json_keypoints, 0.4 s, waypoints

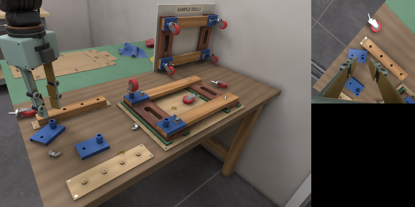R 995 345 908, 0 -1 -100, 56 -83 1, 45. Base. Camera 357 417 1297, 64 -55 -54, -62 -79 7
{"arm": {"points": [994.5, 346.3, 1027.7, 976.5, 372.4, 907.5, 1012.8, 318.0, 908.0]}, "base": [0.0, 0.0, 0.000]}

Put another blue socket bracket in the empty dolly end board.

{"arm": {"points": [996.2, 347.5, 963.9, 978.2, 375.4, 844.1, 1015.0, 321.3, 843.8]}, "base": [0.1, 0.0, 0.000]}
